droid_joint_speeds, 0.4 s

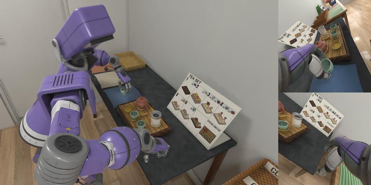R joints 30 105 -30 134 56 -29 43, 381 -304 938, -1 0 -100, 95 32 0, 74, tips 15 2 125, 23 92 126, 6 91 125, -10 40 66. L joints -18 66 28 124 87 -54 -37, 335 314 875, 0 0 -100, -63 78 0, 45, tips 16 -16 125, 24 -75 126, 6 -75 125, -10 -43 56. Torso joints 441. Base. Camera 185 -762 1636, 19 79 -59, 98 -21 3

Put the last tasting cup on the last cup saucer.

[0.00, 0.00, 0.00, 0.00, 0.00, 0.00, 0.00, 0.22, 0.000, 0.000, 0.000, 0.000, 0.000, 0.000, 0.000, 0.000, 0.000, 0.000, 0.000, 0.000, 0.37, 0.36, -0.67, 0.28, -0.17, 0.26, 0.27, 0.69, 0.000, 0.000, 0.000, 0.000, 0.000, 0.000, 0.000, 0.000, 0.000, 0.000, 0.000, 0.000, 0.000, 0.000, 0.000, 0.000]
